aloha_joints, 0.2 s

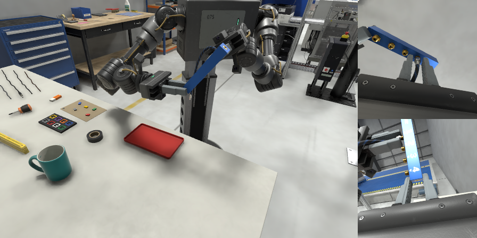R joints 20 46 2 110 -41 12 -116, 584 -295 299, 64 76 10, 76 -64 -4, 24. L joints 55 -15 -50 95 1 -57 -8, 606 -225 392, 76 -65 -5, 53 57 63, 21. Torso joints 774. Camera 1089 -442 560, -79 21 -57, 23 97 3
[0.954, -0.256, -0.872, 1.652, 0.019, -0.995, -0.139, 0.19, 0.351, 0.804, 0.031, 1.924, -0.716, 0.216, -2.033, 0.22, 0.774]

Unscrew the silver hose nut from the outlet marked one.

[1.000, -0.219, -0.934, 1.654, 0.028, -0.999, -0.202, 0.24, 0.350, 0.802, 0.032, 1.924, -0.714, 0.216, -2.036, 0.00, 0.774]
